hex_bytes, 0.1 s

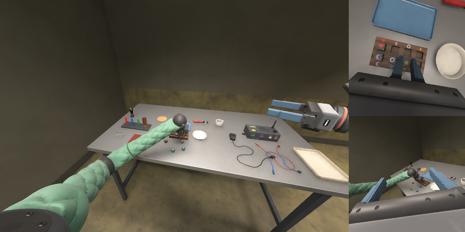R 335 171 353, -73 7 67, 68 7 73, 110. L 53 567 725, 10 85 52, 98 0 -18, 19. Camera 615, 0 50 87, 100 0 0

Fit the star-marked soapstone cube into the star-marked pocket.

8008008008008008000007F4804812807817806E93
